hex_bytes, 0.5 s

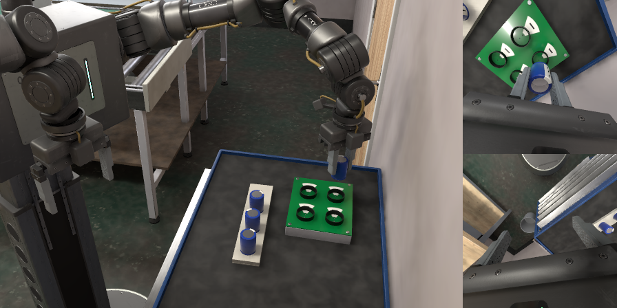R -274 536 661, 0 100 0, 64 0 77, 110. L 253 672 907, 0 100 0, 91 0 42, 34. Base. Camera 799, 0 57 82, 100 1 0

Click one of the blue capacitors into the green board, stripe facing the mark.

8008008008008008000007F980C8B9800800800FED800800800
